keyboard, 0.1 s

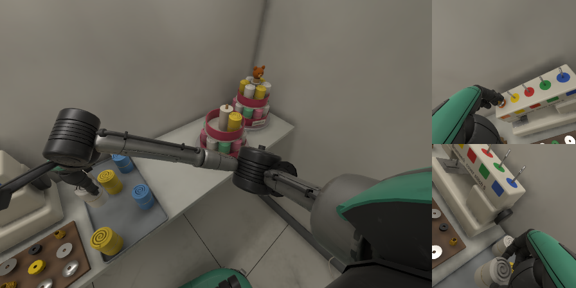R -293 365 199, 0 100 0, -90 0 43, 25, tips 15 18 125, 15 73 125, 6 43 70, -10 41 62, -21 40 56. L -502 173 18, 0 100 1, 81 1 -58, 96, tips 15 12 123, 21 -106 124, 4 -106 125, -13 -107 122, -28 -104 102. Base. Head -24 39. Camera 512, 4 72 70, 100 -5 0

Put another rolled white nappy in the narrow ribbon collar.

R> d19 r8 w10 e1 x15 thumb 0 2 0
